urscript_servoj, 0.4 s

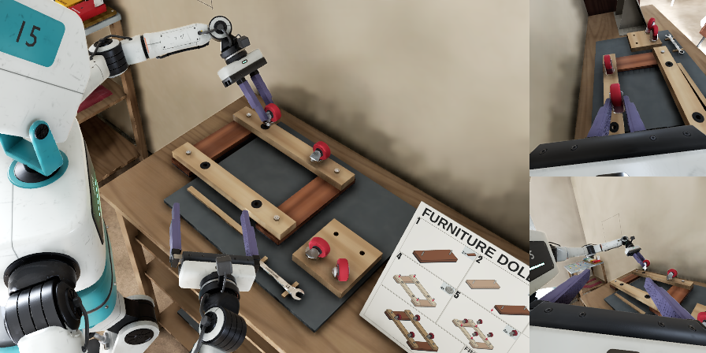R joints 11 57 -8 133 -55 47 -33, 353 -67 255, 15 99 -7, 94 -16 -29, 128. L joints 73 60 -63 66 -64 74 -61, 602 341 129, 34 -62 -71, -88 -47 0, 28. Torso joints 296. Base. Camera 250 -740 1076, 21 66 -73, 96 -29 1
servoj([0.1914, 0.9903, -0.1421, 2.3198, -0.9626, 0.8138, -0.5711]) # right
rq_move(0) # right
servoj([1.2684, 1.0454, -1.0969, 1.1591, -1.1184, 1.2856, -1.0697]) # left
rq_move(200) # left
set_torso([0.296])
set_base([0.000, 0.000, 0.0000])

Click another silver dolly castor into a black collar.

servoj([1.2599, 1.0306, -1.0919, 1.0775, -1.1084, 1.3154, -1.1421]) # left
rq_move(255) # left
set_base([0.000, 0.000, 0.0004])
